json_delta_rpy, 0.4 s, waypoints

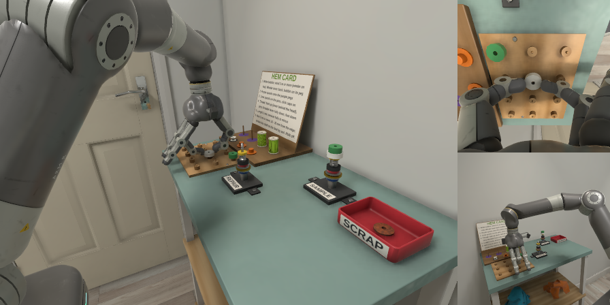R 529 297 28, 1 0 -100, -99 13 -1, 24, tips 0 -26 158, 30 126 156, 0 22 160, -30 122 160. Base. Camera 293 -341 300, 40 84 -38, 89 -46 -8

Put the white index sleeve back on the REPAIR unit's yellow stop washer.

{"arm": {"position": {"x": -0.1, "y": 0.0, "z": 0.0}, "grip": 0.05, "thumb": {"thumb_x": 0.0, "thumb_y": 2.9, "thumb_z": -1.3}, "index": {"index_x": 0.0, "index_y": -6.7, "index_z": 5.8}, "middle": {"middle_x": 0.0, "middle_y": -6.2, "middle_z": -1.7}, "ring": {"ring_x": 0.0, "ring_y": -1.8, "ring_z": 1.7}}}
